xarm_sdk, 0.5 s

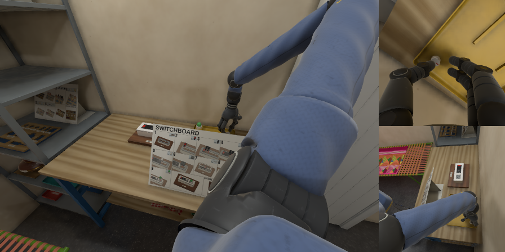R 298 -865 50, 1 0 -100, 51 86 0, 30, tips 0 -27 177, 15 25 178, -15 25 178. Head -58 36. Camera 98 -83 648, 43 -68 -59, -84 -54 0
arm.set_servo_cartesian([297.7, -865.4, 50.4, 179.8, 0.3, 149.2])
arm.set_gripper_position(165)
arm.move_thumb(0.0, -26.9, 176.7)
arm.move_index(15.2, 25.1, 177.9)
arm.move_middle(-15.2, 25.1, 177.8)
head.move(-57.5, 35.8)

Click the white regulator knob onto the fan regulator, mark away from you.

arm.set_servo_cartesian([287.8, -883.3, 50.3, 179.7, 0.3, 149.2])
arm.set_gripper_position(168)
arm.move_thumb(0.0, -27.2, 176.6)
arm.move_index(15.2, 25.5, 178.0)
arm.move_middle(-15.2, 26.0, 178.0)
head.move(-57.4, 35.8)
